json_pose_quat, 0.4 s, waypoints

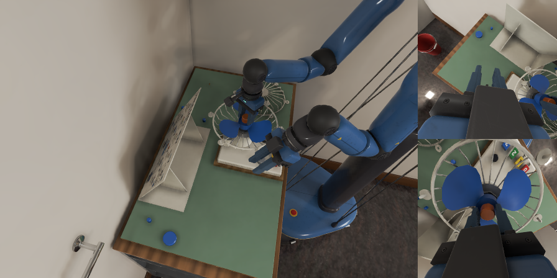R 473 139 1056, 0 0 -100, -81 59 0, 37. L 410 385 1147, 57 29 -77, 45 -89 0, 28. Base. Camera 453 770 1806, 14 -55 -82, -97 -26 0
{"right": {"position": [0.473, 0.139, 1.056], "rotation": [0.001, -0.454, 0.891, 0.000], "gripper": 0.037}, "left": {"position": [0.410, 0.385, 1.147], "rotation": [0.079, -0.913, -0.220, -0.333], "gripper": 0.028}, "base": [0.000, 0.000, 0.000]}

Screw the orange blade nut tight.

{"right": {"position": [0.472, 0.138, 1.057], "rotation": [0.001, -0.593, 0.805, 0.000], "gripper": 0.046}}
